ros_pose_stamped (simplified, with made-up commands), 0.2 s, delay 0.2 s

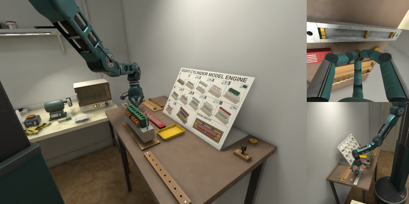R 563 43 46, 36 23 -90, 77 48 43, 9, tips 0 -8 149, 13 8 151, -13 8 151. Base. Camera -180 -417 395, 85 39 -37, 39 -92 -7
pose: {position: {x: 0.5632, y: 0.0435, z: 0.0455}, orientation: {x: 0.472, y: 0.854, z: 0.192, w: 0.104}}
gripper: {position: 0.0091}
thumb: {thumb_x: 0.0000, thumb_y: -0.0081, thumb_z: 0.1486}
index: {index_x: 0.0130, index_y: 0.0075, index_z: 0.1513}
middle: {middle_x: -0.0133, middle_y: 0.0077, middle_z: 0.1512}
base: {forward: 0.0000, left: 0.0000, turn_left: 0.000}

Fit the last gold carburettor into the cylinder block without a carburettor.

pose: {position: {x: 0.5296, y: 0.0188, z: 0.1087}, orientation: {x: 0.308, y: 0.926, z: 0.208, w: 0.068}}
gripper: {position: 0.0000}
thumb: {thumb_x: 0.0000, thumb_y: -0.0078, thumb_z: 0.1488}
index: {index_x: 0.0040, index_y: 0.0027, index_z: 0.1466}
middle: {middle_x: -0.0045, middle_y: 0.0030, middle_z: 0.1469}
base: {forward: 0.0001, left: 0.0000, turn_left: 0.000}
